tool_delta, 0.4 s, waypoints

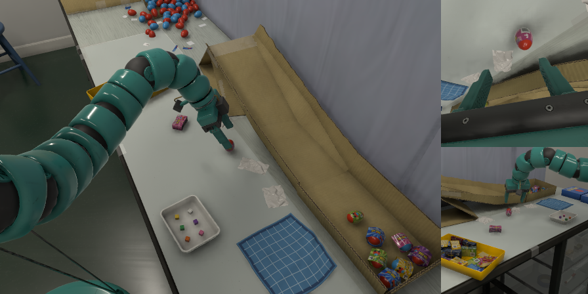R 16 642 667, 47 88 -4, 7 1 100, 72. Camera 732, 0 72 69, 100 1 0

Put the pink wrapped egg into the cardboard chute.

R522524490501500504500
